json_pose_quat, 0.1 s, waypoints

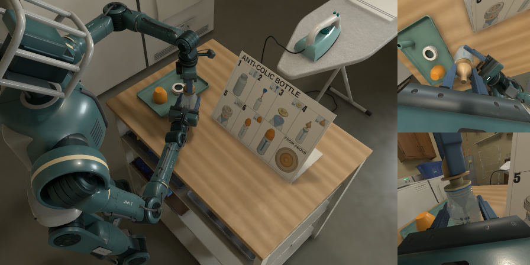R 490 202 94, 55 83 0, 83 -55 0, 60. L 485 192 172, 0 1 -100, -23 -97 -1, 33. Base. Camera 189 -755 1185, 20 57 -80, 94 -34 0
{"right": {"position": [0.490, 0.202, 0.094], "rotation": [0.335, -0.623, -0.335, -0.622], "gripper": 0.060}, "left": {"position": [0.485, 0.192, 0.172], "rotation": [0.005, -0.993, 0.116, 0.003], "gripper": 0.033}, "base": [0.000, 0.000, 0.000]}

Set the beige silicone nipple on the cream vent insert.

{"right": {"position": [0.490, 0.202, 0.095], "gripper": 0.050}, "left": {"position": [0.485, 0.192, 0.164], "gripper": 0.023}}
